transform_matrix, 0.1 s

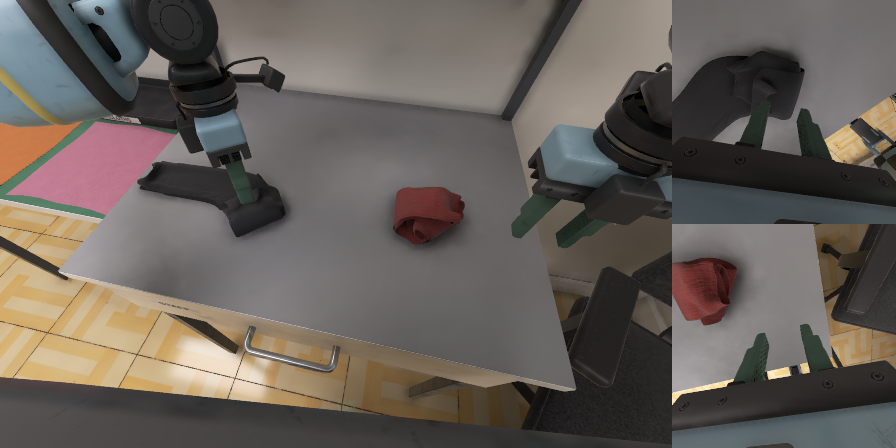R 432 -223 232, 0 0 -100, -19 -98 0, 40. L 504 171 195, -15 -7 -99, -86 -49 17, 35. Base. Head 5 55. Camera 231 6 504, 57 5 -82, 9 -100 0
right matrix: 0.982 -0.190 0.002 0.432 -0.190 -0.982 0.003 -0.223 0.001 -0.004 -1.000 0.232; gripper: 0.040
left matrix: 0.493 -0.858 -0.148 0.504 -0.870 -0.487 -0.074 0.171 -0.009 0.165 -0.986 0.195; gripper: 0.035
base: 0.000 0.000 0.000
head: 0.085 0.959

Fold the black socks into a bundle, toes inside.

right matrix: 0.982 -0.190 0.002 0.431 -0.190 -0.982 0.003 -0.223 0.002 -0.003 -1.000 0.233
left matrix: 0.494 -0.869 -0.029 0.489 -0.869 -0.494 -0.003 0.163 -0.012 0.026 -1.000 0.186; gripper: 0.039
head: 0.083 0.958
